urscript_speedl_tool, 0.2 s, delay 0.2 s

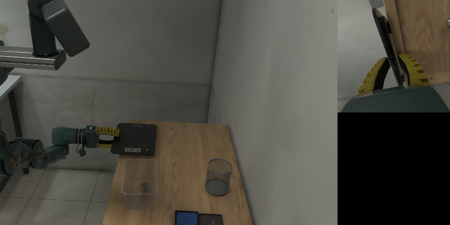R -162 763 1134, 100 0 -1, 0 100 0, 25. Base. Camera 775, 3 49 87, 100 -5 0

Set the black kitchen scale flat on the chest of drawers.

speedl(in_tool([0.001, -0.014, -0.074, 0.00, 0.00, 0.00]), a=5)
rq_move(80)
set_base([0.000, 0.000, 0.00])
